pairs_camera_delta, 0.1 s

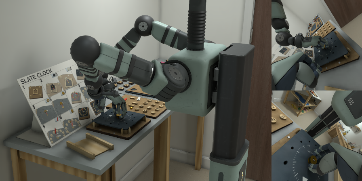R -75 109 1731, 0 94 34, 75 22 -62, 21, tips 12 22 105, 20 56 105, 5 55 105, -8 34 55. L -141 95 1600, -1 94 34, -6 34 -94, 0, tips 18 -37 67, 14 -41 105, 5 -36 62, -8 -34 55. Base. Camera 741, 0 -94 -34

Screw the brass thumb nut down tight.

R: position x=+1 y=+0 z=+1 rotation rx=+0.0 ry=+9.4 rz=+3.3 grip=-17 thumb thumb_x=+2 thumb_y=+13 thumb_z=-4 index index_x=-1 index_y=-5 index_z=-2 middle middle_x=+0 middle_y=-4 middle_z=-2 ring ring_x=+0 ring_y=+0 ring_z=-3 | L: position x=+0 y=+0 z=+1 rotation rx=-0.1 ry=+0.0 rz=+0.0 thumb thumb_x=+0 thumb_y=+0 thumb_z=+0 index index_x=+0 index_y=+0 index_z=+1 middle middle_x=+0 middle_y=+0 middle_z=+0 ring ring_x=+0 ring_y=+0 ring_z=+0 | base forward=+0 left=+0 turn_left=+0.0
